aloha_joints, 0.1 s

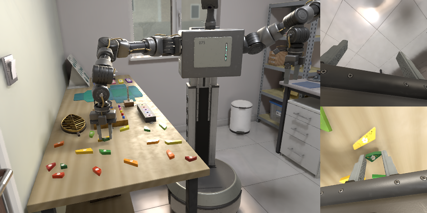R joints 98 58 -122 71 -68 12 101, 517 -576 36, 0 0 -100, -6 100 0, 35. L joints 140 49 -129 136 -69 23 -149, 384 330 238, 0 0 -100, -66 75 0, 110. Torso joints 703. Base. Camera 1510 -354 515, -94 3 -33, 4 100 -3
[2.451, 0.849, -2.253, 2.366, -1.202, 0.400, -2.597, 1.00, 1.708, 1.007, -2.127, 1.243, -1.179, 0.205, 1.763, 0.32, 0.703, 0.000, 0.000, 0.000]

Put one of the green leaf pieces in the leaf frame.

[2.451, 0.848, -2.252, 2.367, -1.201, 0.401, -2.595, 1.00, 1.799, 1.051, -2.173, 1.263, -1.221, 0.223, 1.446, 0.25, 0.703, 0.000, 0.000, 0.000]
